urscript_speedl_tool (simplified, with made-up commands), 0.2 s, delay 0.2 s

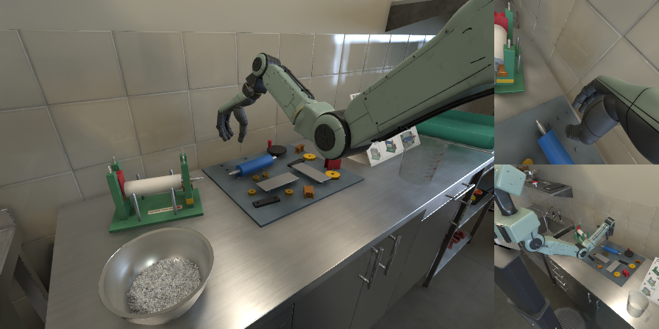R -54 295 815, 2 100 -2, -88 3 48, 40, tips 20 27 148, 28 86 150, 5 86 150, -16 87 146. Base. Camera 448, -1 45 89, 100 2 0

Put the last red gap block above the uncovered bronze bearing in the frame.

speedl(in_tool([-0.209, -0.177, 0.058, -0.01, 0.01, 0.62]), a=5)
rq_move(166)
set_thumb([0.000, 0.000, 0.000])
set_index([0.000, 0.000, 0.000])
set_middle([0.000, 0.000, 0.000])
set_ring([0.000, 0.000, 0.000])
set_base([0.000, 0.000, 0.00])
